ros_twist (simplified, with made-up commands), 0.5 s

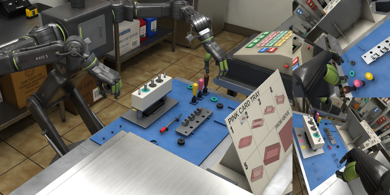R 429 -250 220, 0 0 -100, 82 57 0, 15, tips 15 26 124, 15 68 125, 6 44 74, -10 40 66, -22 39 60. L 593 233 155, -1 0 -100, -100 5 1, 44, tips 15 -18 125, 24 -77 125, 7 -76 126, -10 -40 66, -22 -39 59. Base. Camera 1179 -1021 908, -51 67 -55, 79 61 0

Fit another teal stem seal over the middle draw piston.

right_twist: {linear: {x: 0.000, y: 0.001, z: 0.000}, angular: {x: 0.00, y: 0.00, z: 0.00}}
right_gripper: {position: 0.015}
right_thumb: {thumb_x: 0.000, thumb_y: 0.000, thumb_z: 0.000}
right_index: {index_x: 0.000, index_y: 0.000, index_z: 0.000}
right_middle: {middle_x: 0.000, middle_y: 0.000, middle_z: 0.000}
right_ring: {ring_x: 0.000, ring_y: 0.000, ring_z: 0.000}
right_little: {little_x: 0.000, little_y: 0.000, little_z: 0.000}
left_twist: {linear: {x: 0.018, y: 0.033, z: -0.173}, angular: {x: -0.01, y: 0.00, z: 0.08}}
left_gripper: {position: 0.044}
left_thumb: {thumb_x: 0.000, thumb_y: 0.000, thumb_z: 0.000}
left_index: {index_x: 0.000, index_y: 0.000, index_z: 0.000}
left_middle: {middle_x: 0.000, middle_y: 0.000, middle_z: 0.000}
left_ring: {ring_x: 0.000, ring_y: 0.000, ring_z: 0.000}
left_little: {little_x: 0.000, little_y: 0.000, little_z: 0.000}
cmd_vel: {linear: {x: 0.000, y: 0.000}, angular: {z: 0.000}}
